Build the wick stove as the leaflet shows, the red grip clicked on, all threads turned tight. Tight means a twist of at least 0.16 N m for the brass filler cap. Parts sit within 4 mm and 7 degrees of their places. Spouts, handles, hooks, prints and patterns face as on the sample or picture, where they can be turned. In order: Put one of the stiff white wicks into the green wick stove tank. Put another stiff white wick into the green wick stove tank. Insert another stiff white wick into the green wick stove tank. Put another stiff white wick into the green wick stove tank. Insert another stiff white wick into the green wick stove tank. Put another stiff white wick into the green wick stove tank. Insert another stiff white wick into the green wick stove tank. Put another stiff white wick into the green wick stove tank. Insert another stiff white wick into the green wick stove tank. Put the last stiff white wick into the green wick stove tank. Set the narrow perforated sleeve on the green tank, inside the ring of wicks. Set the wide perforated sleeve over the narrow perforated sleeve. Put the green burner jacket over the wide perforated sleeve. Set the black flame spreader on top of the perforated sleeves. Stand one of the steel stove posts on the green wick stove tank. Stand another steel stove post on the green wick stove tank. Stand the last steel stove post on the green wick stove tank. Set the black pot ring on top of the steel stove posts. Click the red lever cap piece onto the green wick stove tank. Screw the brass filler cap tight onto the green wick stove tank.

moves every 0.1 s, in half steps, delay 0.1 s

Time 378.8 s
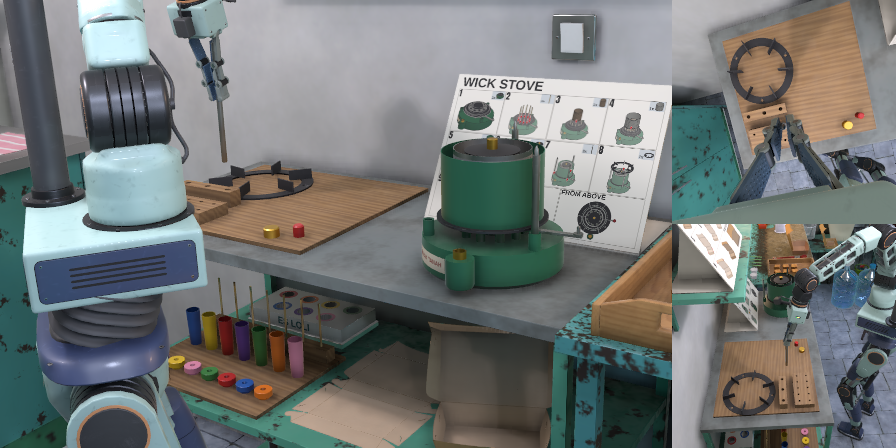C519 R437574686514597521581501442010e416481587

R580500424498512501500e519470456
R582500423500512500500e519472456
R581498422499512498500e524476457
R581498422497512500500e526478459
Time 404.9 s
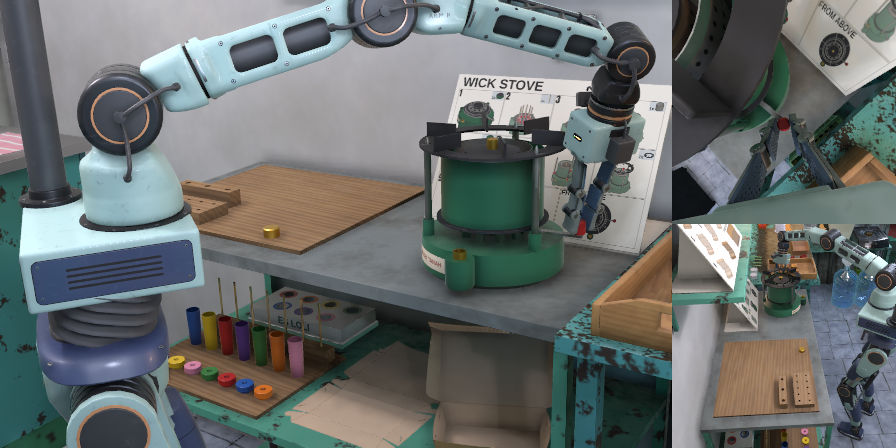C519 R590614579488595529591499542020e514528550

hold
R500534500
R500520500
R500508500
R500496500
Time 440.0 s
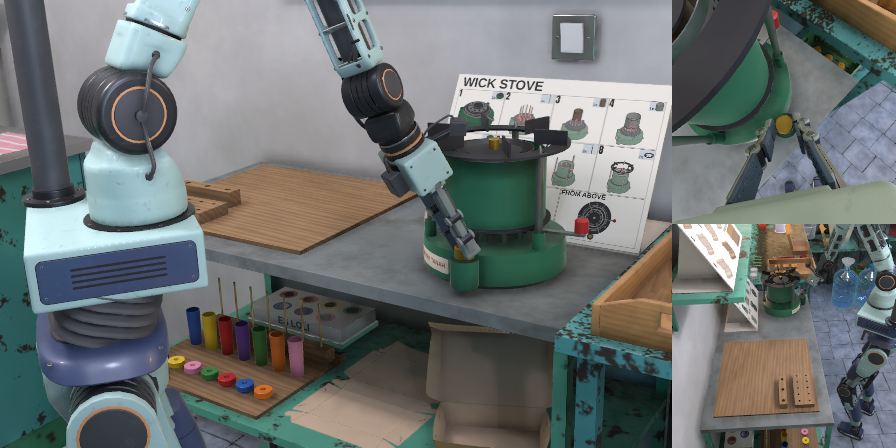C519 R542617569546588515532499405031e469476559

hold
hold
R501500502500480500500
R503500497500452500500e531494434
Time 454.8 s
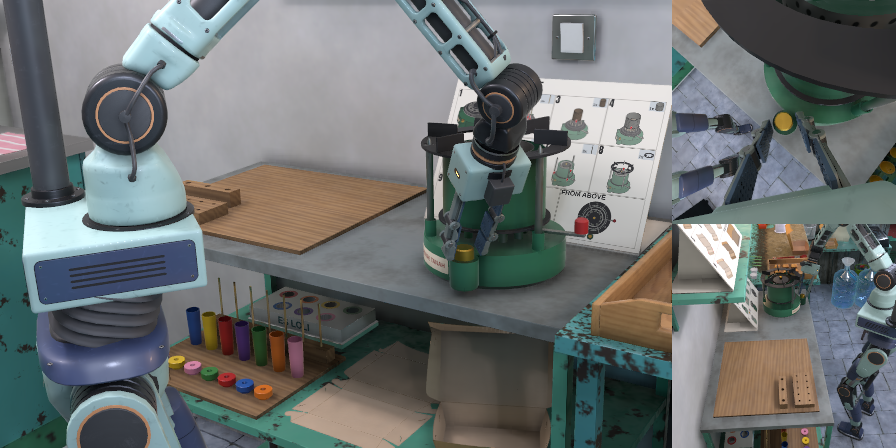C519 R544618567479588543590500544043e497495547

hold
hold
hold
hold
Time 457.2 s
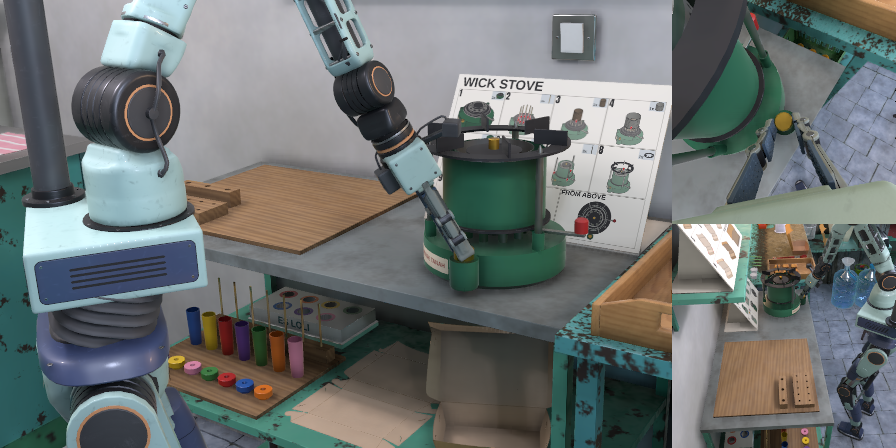C519 R540618569547588508518499402030e466478567

R500502503503524500500e486508534
hold
hold
R500500500500502500510
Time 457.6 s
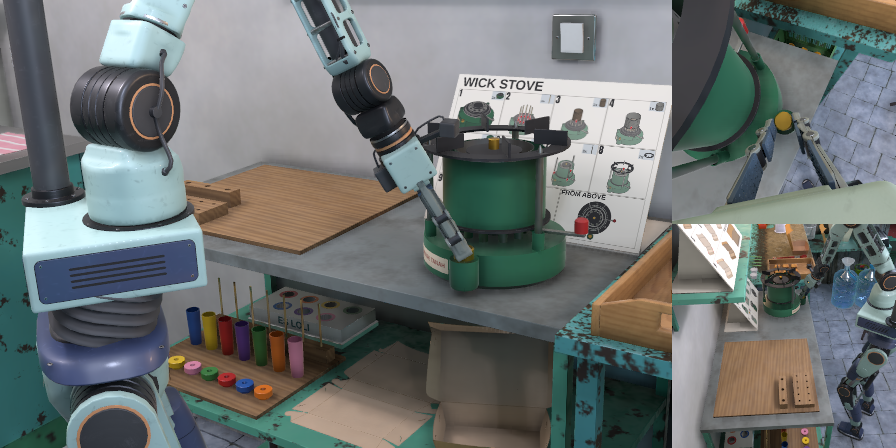C519 R540618570548588503506500400030e464479572

hold
hold
R503500500
hold
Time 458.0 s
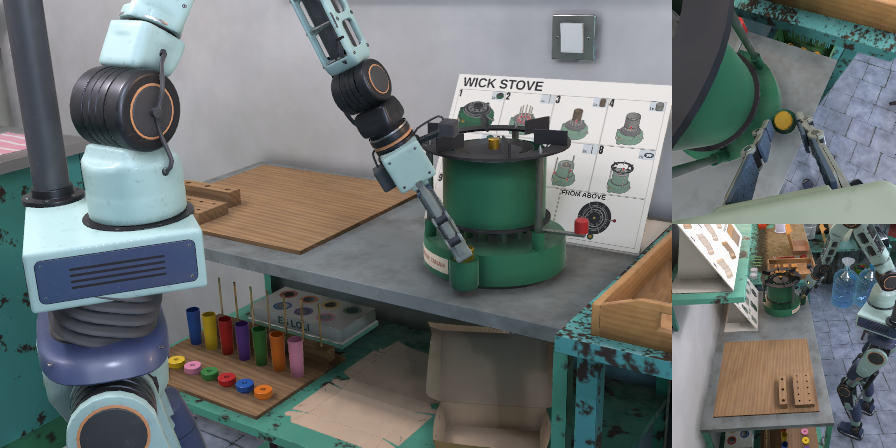C519 R540618569548588502505500400040e463479573

R502486499
R502464496
R506452485500498500500
R510454471500494500500
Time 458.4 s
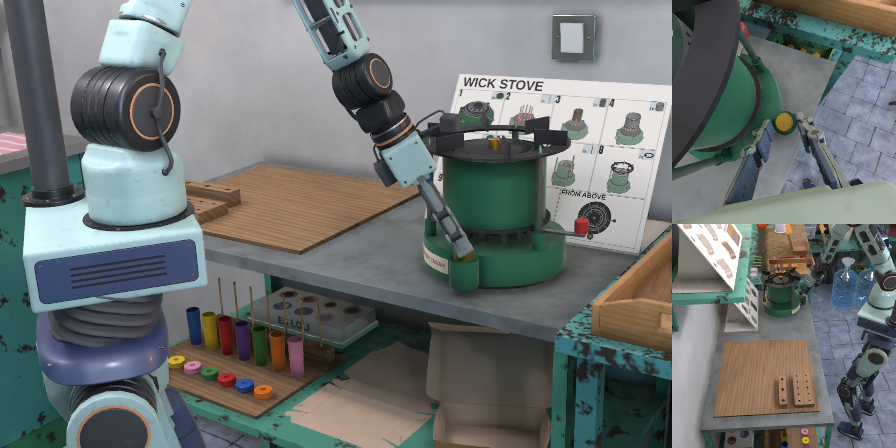C519 R540614569548588502505500400040e462476569

R513462461501492502500
R513466461501492502500
R512468464500494500500
R509474470500494500500
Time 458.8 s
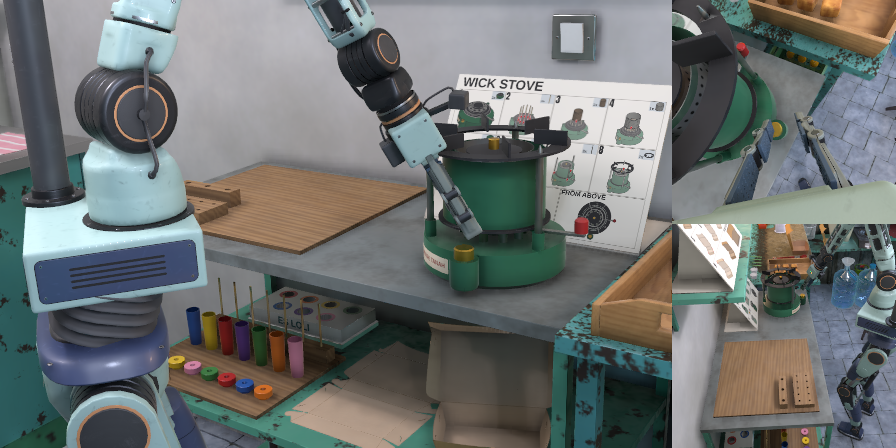C519 R543605562547588505510500401040e461470551

R510476471500494500500
R509474470500494500500
R509476472500496500500
R506482479500496500500
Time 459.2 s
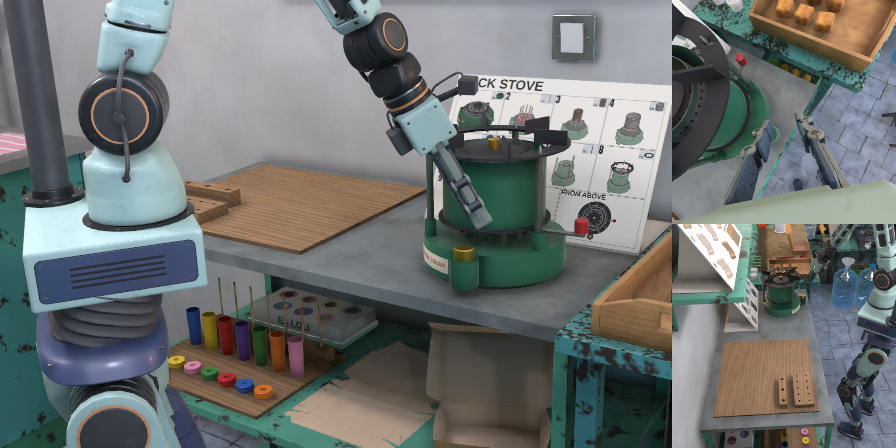C519 R545598555547588507515500401040e458468534

R502492490500498500500
hold
R501500502
hold
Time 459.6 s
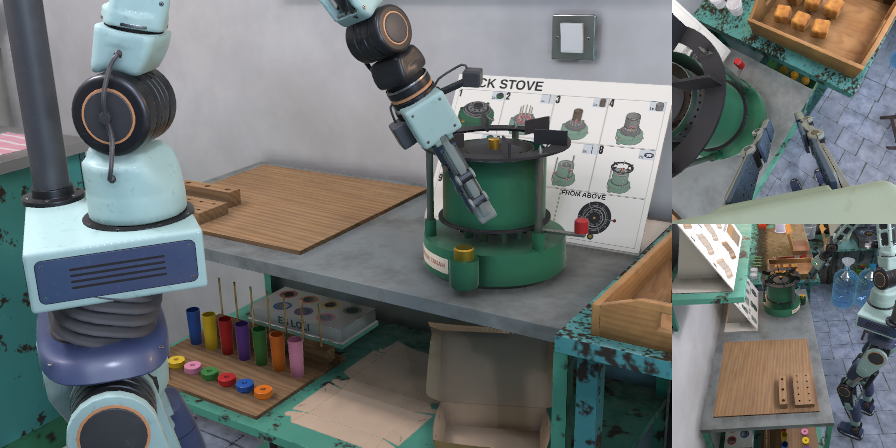C519 R546596553547588508516500401040e458467532

R500500500
hold
hold
hold
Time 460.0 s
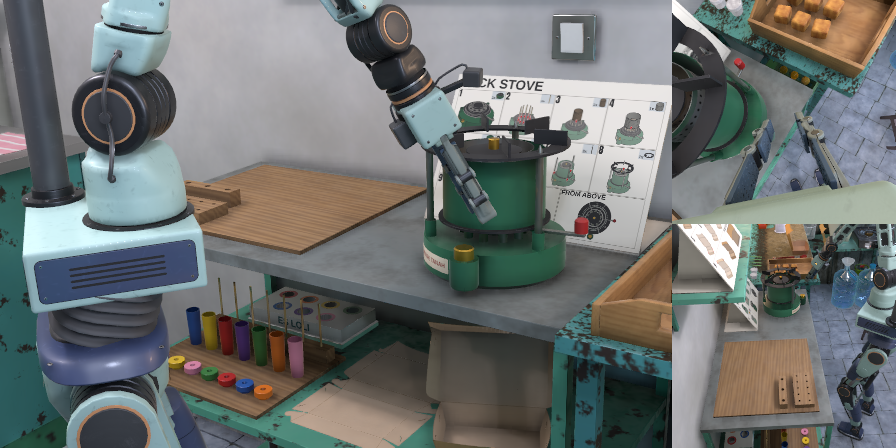C519 R546596553547588508516500401040e458467532

hold
hold
hold
hold
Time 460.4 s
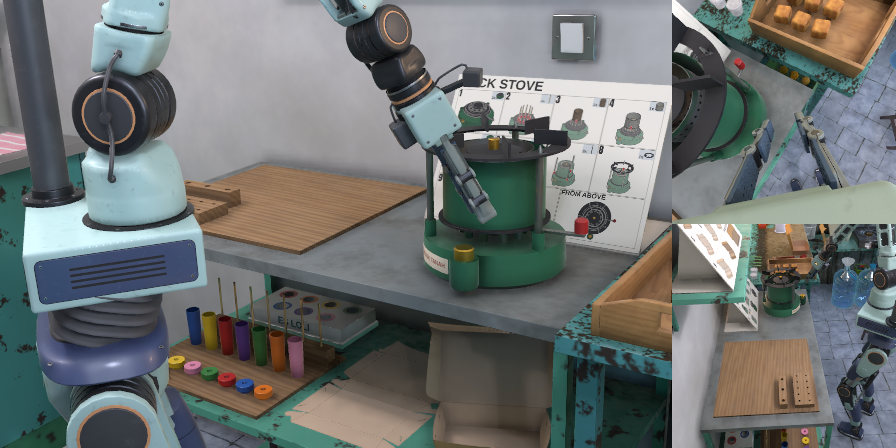C519 R546596553547588508516500401040e458467532

hold
hold
hold
hold
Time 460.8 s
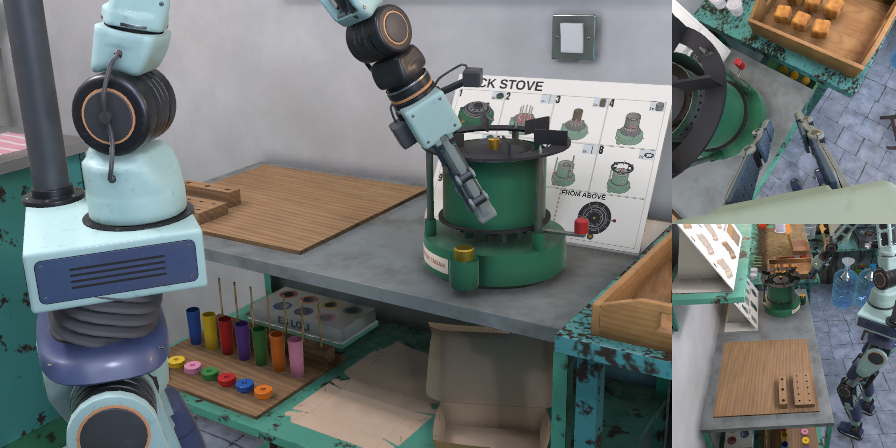C519 R546596553547588508516500401040e458467532

done
